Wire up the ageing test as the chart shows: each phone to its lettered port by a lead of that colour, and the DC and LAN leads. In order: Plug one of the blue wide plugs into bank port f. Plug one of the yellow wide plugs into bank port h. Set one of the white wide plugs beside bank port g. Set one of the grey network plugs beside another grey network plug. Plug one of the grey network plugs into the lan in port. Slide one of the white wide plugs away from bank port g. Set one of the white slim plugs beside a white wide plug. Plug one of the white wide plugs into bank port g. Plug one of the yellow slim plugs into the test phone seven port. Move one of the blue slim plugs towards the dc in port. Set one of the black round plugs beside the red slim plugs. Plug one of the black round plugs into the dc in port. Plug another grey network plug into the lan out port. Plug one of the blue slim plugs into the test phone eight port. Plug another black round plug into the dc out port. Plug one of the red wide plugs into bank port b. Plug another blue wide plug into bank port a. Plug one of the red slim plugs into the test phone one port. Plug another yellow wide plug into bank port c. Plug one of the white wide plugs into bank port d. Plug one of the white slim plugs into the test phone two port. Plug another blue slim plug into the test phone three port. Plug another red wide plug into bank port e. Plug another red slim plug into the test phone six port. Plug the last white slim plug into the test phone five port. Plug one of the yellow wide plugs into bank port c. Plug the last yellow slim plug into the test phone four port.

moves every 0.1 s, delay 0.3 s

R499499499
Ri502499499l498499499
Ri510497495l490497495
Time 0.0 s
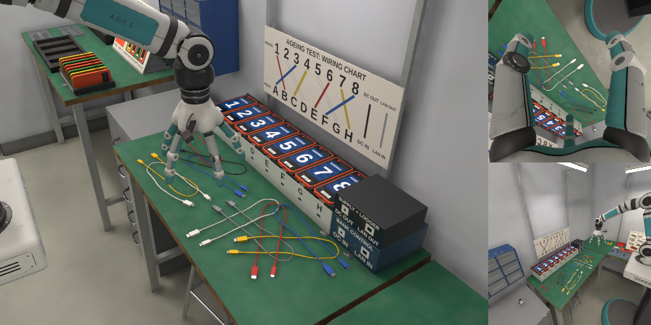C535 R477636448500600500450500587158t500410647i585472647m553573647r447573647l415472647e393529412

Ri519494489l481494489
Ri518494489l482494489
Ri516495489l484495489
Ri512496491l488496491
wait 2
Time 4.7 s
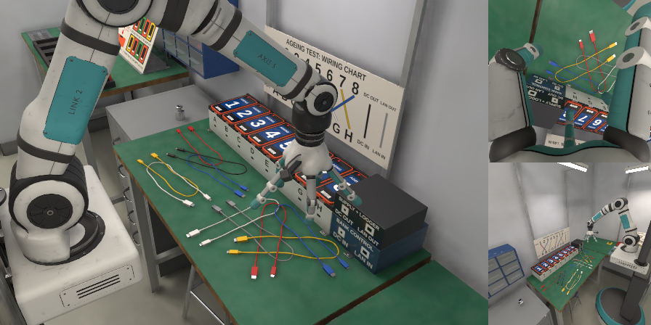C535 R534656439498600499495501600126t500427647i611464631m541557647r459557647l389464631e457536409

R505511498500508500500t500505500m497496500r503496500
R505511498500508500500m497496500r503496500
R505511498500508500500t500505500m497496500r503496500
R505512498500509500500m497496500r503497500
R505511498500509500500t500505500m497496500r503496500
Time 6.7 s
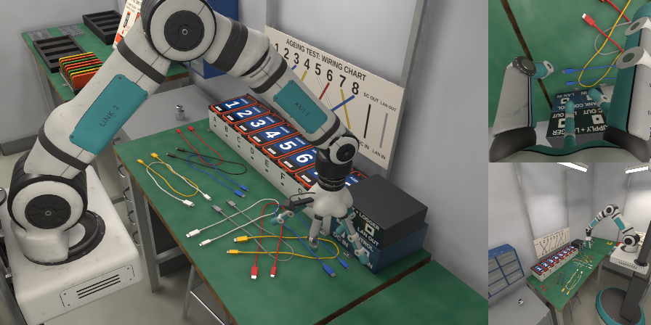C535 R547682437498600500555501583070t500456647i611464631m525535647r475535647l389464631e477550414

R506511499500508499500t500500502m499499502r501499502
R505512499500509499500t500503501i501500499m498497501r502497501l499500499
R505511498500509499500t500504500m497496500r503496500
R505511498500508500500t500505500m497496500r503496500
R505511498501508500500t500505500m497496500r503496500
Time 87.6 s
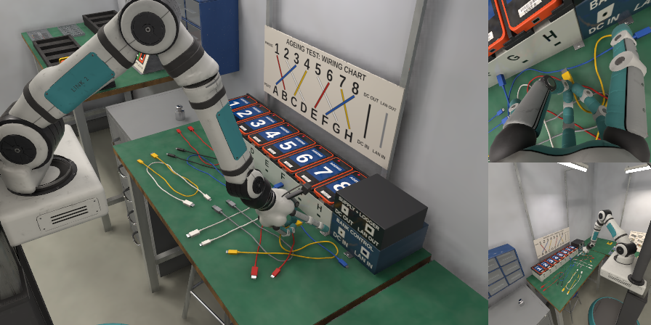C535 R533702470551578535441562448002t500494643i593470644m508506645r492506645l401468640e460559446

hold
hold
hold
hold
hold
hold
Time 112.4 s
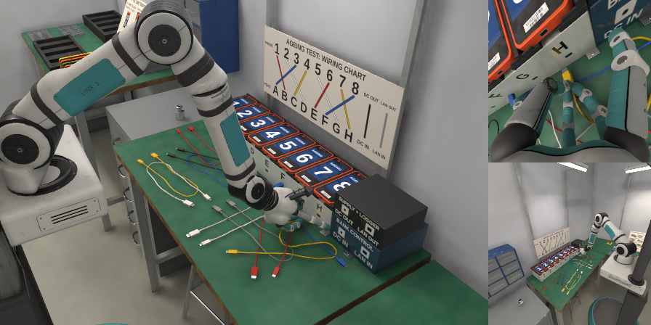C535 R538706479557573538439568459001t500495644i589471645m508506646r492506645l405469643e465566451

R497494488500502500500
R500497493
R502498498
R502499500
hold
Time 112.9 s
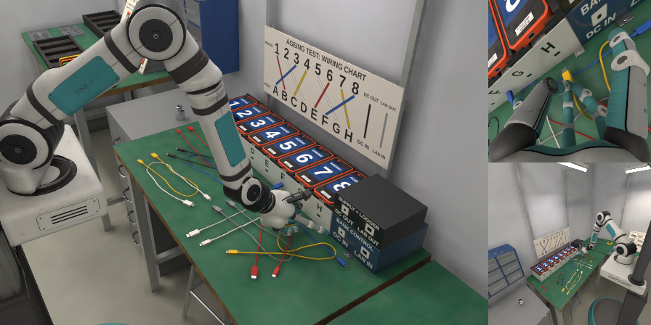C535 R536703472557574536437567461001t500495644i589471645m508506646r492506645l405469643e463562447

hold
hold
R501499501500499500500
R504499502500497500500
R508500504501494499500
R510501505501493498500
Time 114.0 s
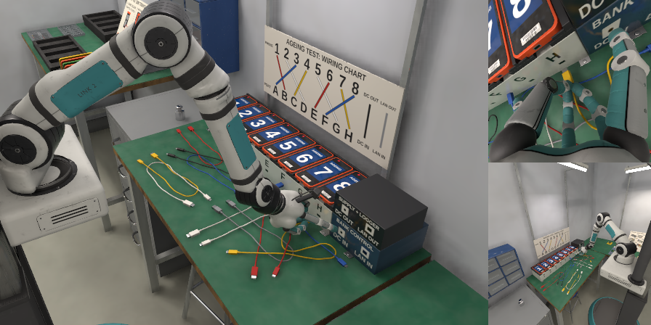C535 R541704475554573542442569456001t500495644i589471645m508506646r492506645l405469643e465565446

R500499500
hold
hold
R501498500
R502497501
R502498502
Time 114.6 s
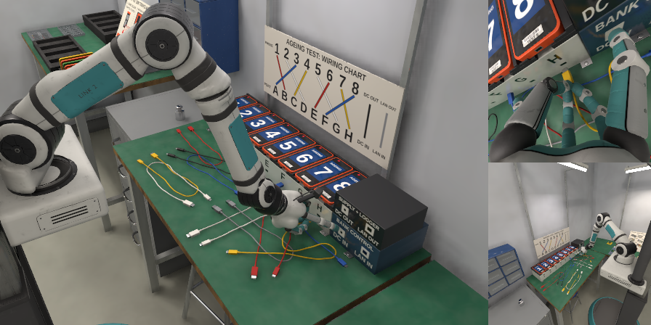C535 R542704475554572543444569455001t500495644i589471645m508506646r492506645l405469643e465566446

R502500502
R502501502
R501501501
R501501501t500502498m495498497r505499498
R502501501t500501499i504499498m495498498l493498495
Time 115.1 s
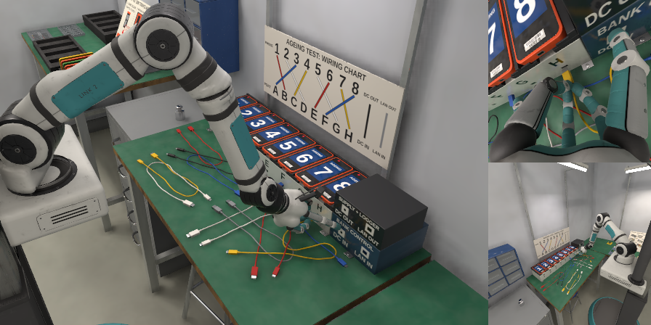C535 R543704476554572543444569455001t500495644i589471645m508506646r492506645l405469643e465566446

R502501502i506498497l492497495
R502501502i507498497l492497494
R503501502i505498497
Ri503498498r505499498
Ri502498499m496496497l501500501
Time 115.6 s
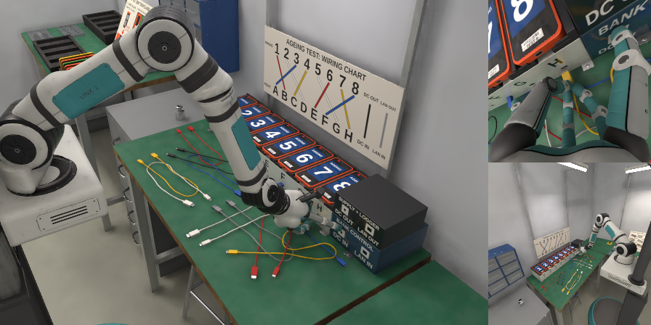C535 R543705477554572543443569455002t500495644i592471644m508507646r491507646l403469642e466567447

Ri502498499l503501502
Rl502501501
Rl499500499
Rl501500500
Rr505498498l503501502
R502498501l503501502
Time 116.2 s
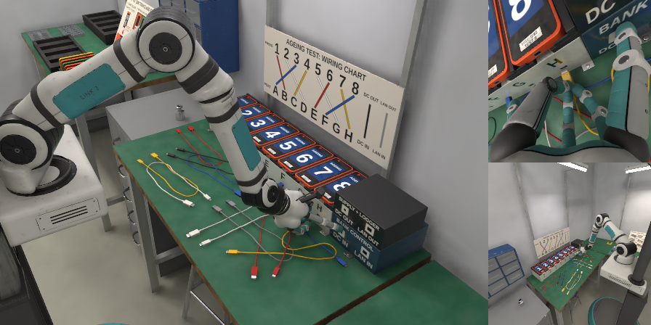C535 R544706477554572543443569455002t500495644i597470642m507509647r491507646l400468639e466568447

R500498500
R498498499
R497498497
R497498496
R497497497
R499496498t500502499i499501501m495496497r505498498l502501501
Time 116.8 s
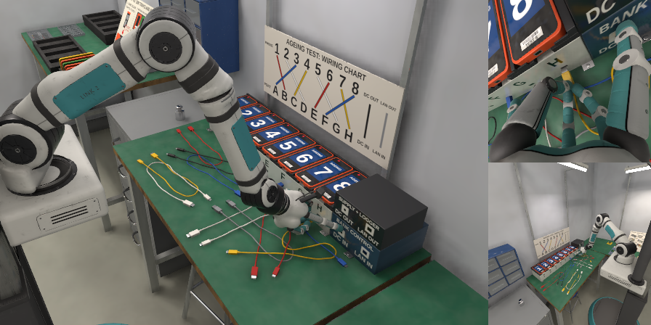C535 R543705477554572543443569455001t500495644i597468641m507508646r492506645l402468640e466568447

R501497499t500503498i497501501m495495496r506498497l504501502
R502498501i496501502l505502503
R502499502i496501502l506502503
R502499502i495501502
R502499501i495501502l504501502
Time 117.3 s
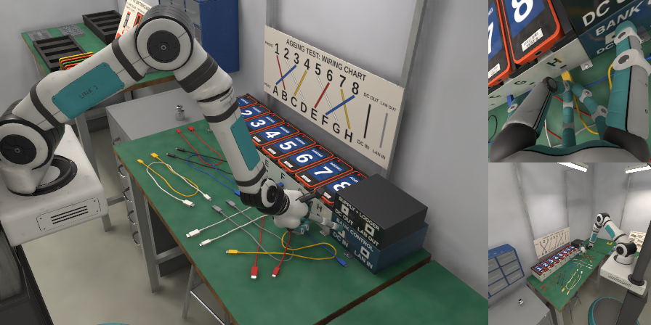C535 R543704476554572543444569455000t500495644i595469642m507507646r492506645l404469642e466567446

R503499502t500501500i497500501m496497498r504499499l501500500
Ri502499499l497499498
Ri504498498l494498497
Ri505497498l494498497
Ri504497498
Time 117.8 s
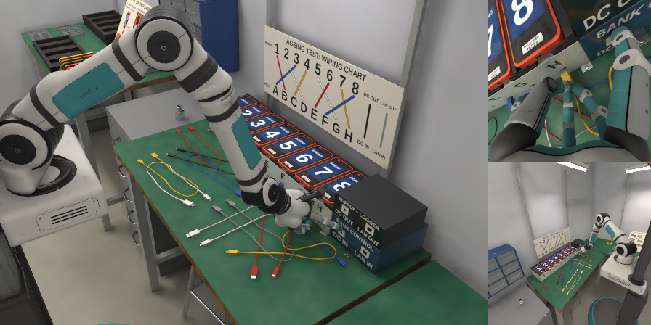C535 R544704476554572543443569455001t500495644i592471644m507507646r492507646l410471644e466567446

Ri503497498l498499499
Rl498499499
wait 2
R500498500
R498498499
R497499499
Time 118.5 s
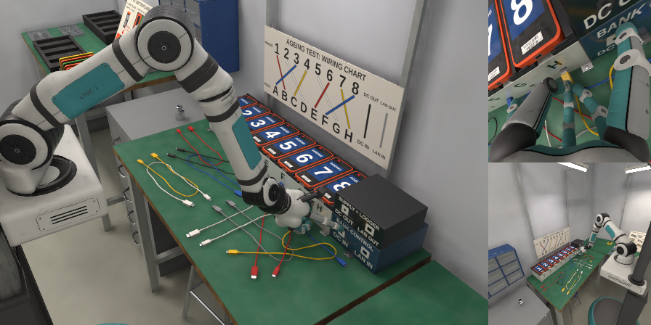C535 R544704476554573543443569455002t500495644i597470641m507508647r492508646l402468641e466567447

R496499498r504498498
Rt500502499m496497497r504498498
Rt500497502i515495488m499501500r501502501l485495489
Rt500501502
hold
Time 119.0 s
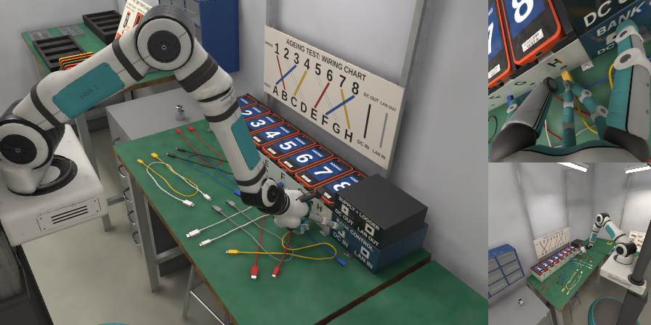C535 R543704476554572543444569455000t500495644i597468641m507507646r492507646l402468641e466567446

Rt500501499i504499497m497498499r503499499l497499497
Rt500505496i498501502m494494496r506494496l501501501
Rt500506496i495502505m494492496r506493496l505502504
Rt500503499i494502505m496496498r504496498l507503506
Rt500501500i494502505m497498499r503498499l503501503
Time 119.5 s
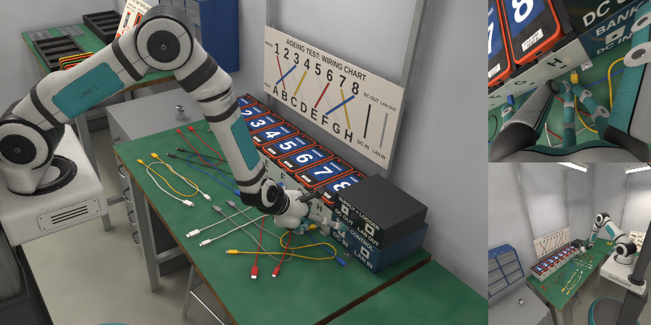C535 R543704476554572543444569455001t500495646i612464630m507508647r493508647l390464632e466567446

Rt500502499i494502505m497498498l499499499
Ri494502504m496497498r504498498l497499498
R498499499i497501502
R497499498
R495499497t500501499i502499498m497498498r503498498l498499498
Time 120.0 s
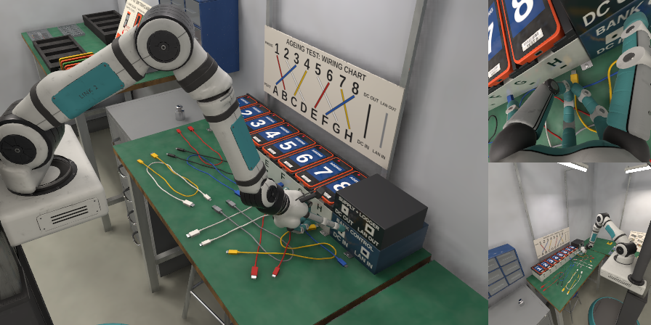C535 R543704476554572543444569455000t500495646i604466637m506507647r493507647l396466637e466567446

R493499496t500500499i507498495m497499499r503499499l496499497
R491499495t500495500i510497492m500502499r501502499l493498494
R490499494i509497493m499501500r501501500l493498494
R491498494500501500500t500495501i506498495m500503500r500503500l494498494
R492497495t500498501m499501500r501501500
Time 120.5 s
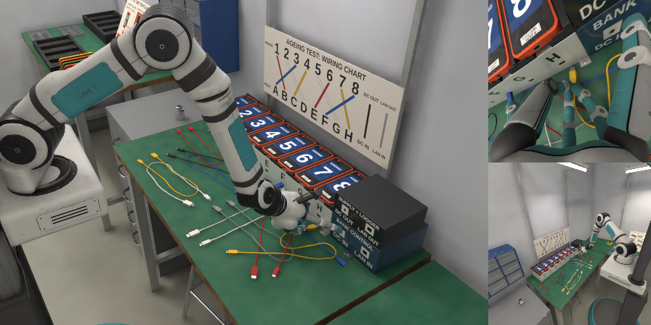C535 R541704474554572543444569455001t500494646i605466636m506506647r493507647l394466636e465566445

R493496495499502500500t500497500m501503499r499503499l497499497
R492496496499504501500t500498500m500501500r500501500l498499498
R493495497500504501500t500497500m502503500r499503500
R493495496500504501500t500499500m500501500r500501500l496499496
R493495496499504501500t500497500m502503500r498503500
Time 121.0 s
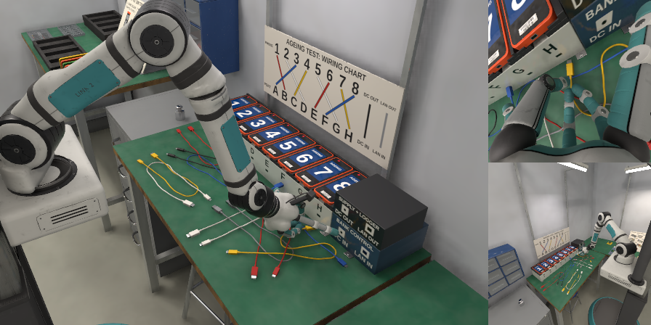C535 R537703472555573541442569456008t500488647i613464629m507509647r492509647l390464632e464564444

R494495497499504501500t500498500m501501500r499501500
R495496498499503501500t500497500m502503500r498503500
R497497498500502500500t500495500m504505500r497505500
R498498499500501500500t500492500m505508500r495508500
hold
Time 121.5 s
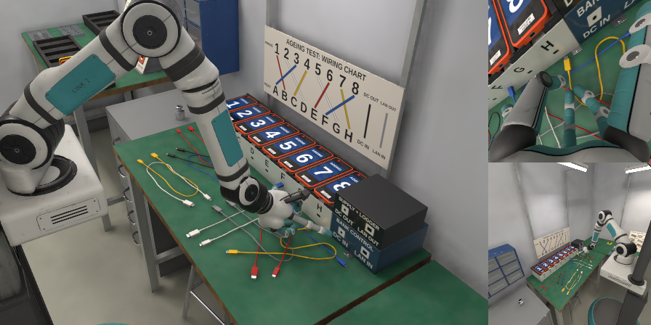C535 R534701470556574536438567460014t500484647i613464629m509512647r491512647l389464631e461560445

Rt500496500r497504500
hold
hold
hold
R502500502500501500500
R505501505
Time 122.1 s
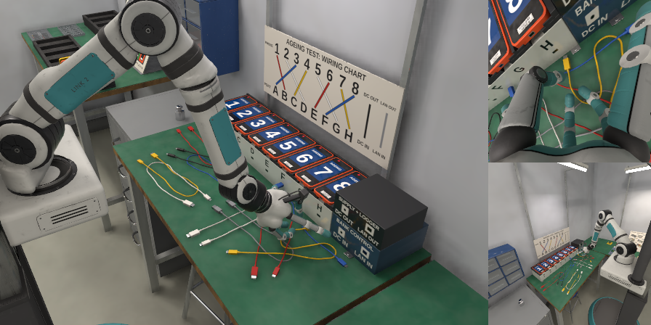C535 R533701470557574536437567461033t500476647i613464629m514520647r486520646l389464631e460559445

R509502509500502500500
R513503512
R515504514500502500500
R515504514500503499500
R511502510500503499500
R506501506
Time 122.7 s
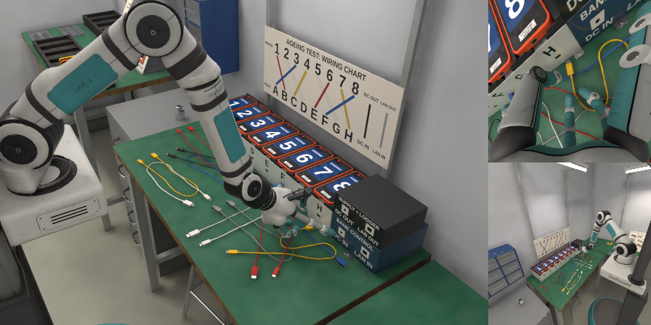C535 R537702473557574534436567462033t500476647i613464629m514520647r486520646l389464631e462561448

R503499502
hold
R499499500
hold
hold
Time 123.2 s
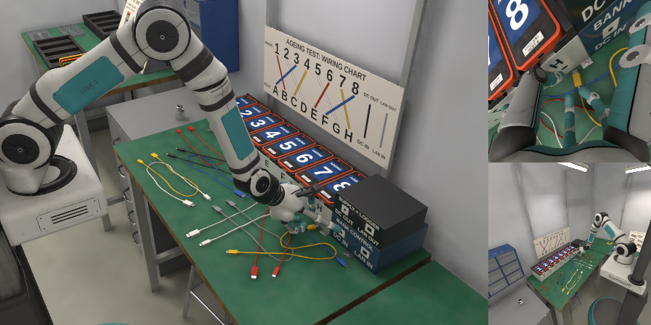C535 R543704478559574532435567464033t500476647i613464629m514520647r486520646l389464631e464564452

hold
R496506498500499500500t500501499m499498499r500499499l498499498
R494512497500498500500t500505498i498500501m497496498r502497498l499499499
R495514497500498500500t500501500i500499500m500499500r500499500l498499498
R498511498t500503499i498500501m499498499r501498500l500500499
R500507499t500499501i501500499m500500501r499501501l499500499
R502503500t500502501m499498501r501499501
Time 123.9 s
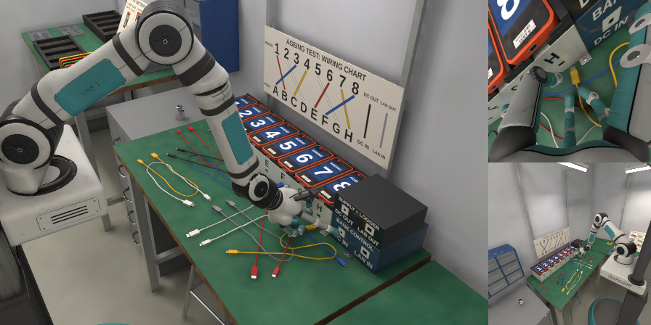C535 R541707478558574533436567463028t500478645i611464630m513518646r487518645l389464631e465566452

R503501500t500499500m500501500r500501500l497499497
R503502500t500504498i497501503m498497498r503498499l499500499
R503502500t500507497i494502505m497496498r504496498l503501503
R502502500t500505498i494502505m498497499r503498499l506502505
R501502500t500503499i494502505m498497499r503498499l506502505
